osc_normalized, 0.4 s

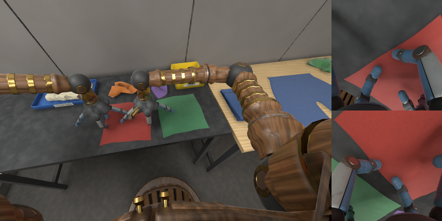R 528 18 18, 0 0 -100, 100 7 0, 40, tips 0 -30 179, 146 0 157, 0 30 178, -146 0 157. L 545 259 21, 0 0 -100, 100 7 0, 39, tips 0 29 179, 146 0 157, 0 -30 179, -145 0 158. Base. Head -10 54. Camera 109 -11 654, 58 -10 -81, -17 -99 0

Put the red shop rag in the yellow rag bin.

[0.003, -0.001, -0.008, 0.000, 0.000, 0.000, 0.59, 0.000, 0.000, 0.000, 0.000, 0.000, 0.000, 0.006, -0.002, 0.005, 0.000, 0.000, 0.000, -0.001, 0.002, -0.014, 0.000, 0.000, 0.000, 0.59, 0.000, 0.000, 0.000, 0.000, 0.000, 0.000, 0.000, 0.000, 0.000, 0.000, 0.000, 0.000, 0.000, 0.000, 0.000, 0.000, 0.000]
